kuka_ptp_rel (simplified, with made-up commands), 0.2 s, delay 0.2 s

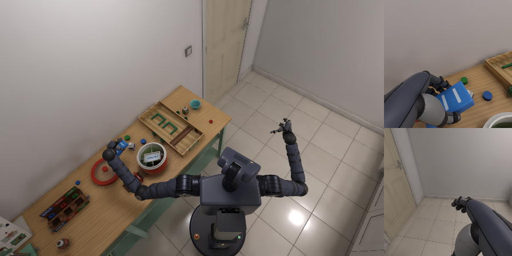R joints 8 47 11 114 33 -67 72, 572 -424 233, 56 37 -74, 65 -75 12, 96, tips 15 -26 115, 21 120 115, 4 120 117, -12 120 113, -28 117 92. L joints 0 55 59 89 52 -92 21, 383 696 278, 32 -26 -91, -65 -76 -1, 51, tips 17 -21 127, 24 -88 128, 2 -87 130, -17 -86 124, -30 -95 107. Torso joints 800. Base. Camera -266 128 1501, 55 5 -84, 2 -100 -5

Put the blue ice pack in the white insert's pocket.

L: PTP_REL {A1 -1.14, A2 -2.57, A3 0.53, A4 4.08, A5 1.34, A6 -0.71, A7 -2.19}
L: GRIP(36.4)
